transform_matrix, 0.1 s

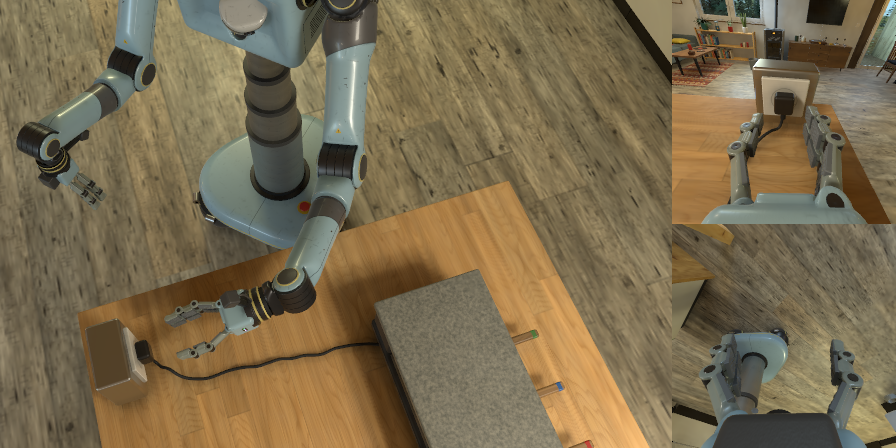R 509 -241 768, -4 0 -100, 0 -100 0, 104. L 749 239 991, 71 -68 -19, -69 -72 2, 54. Camera 958 646 2192, -41 -19 -90, -44 90 1
right matrix: 0.999 0.000 -0.039 0.509 0.000 -1.000 0.000 -0.241 -0.039 0.000 -0.999 0.768; gripper: 0.104
left matrix: 0.151 -0.690 0.708 0.749 -0.111 -0.723 -0.682 0.239 0.982 0.025 -0.186 0.991; gripper: 0.054

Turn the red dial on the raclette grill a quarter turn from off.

right matrix: 0.999 0.000 -0.039 0.509 0.000 -1.000 -0.001 -0.241 -0.039 0.001 -0.999 0.768
left matrix: 0.150 -0.692 0.706 0.748 -0.109 -0.722 -0.684 0.241 0.983 0.025 -0.184 0.993
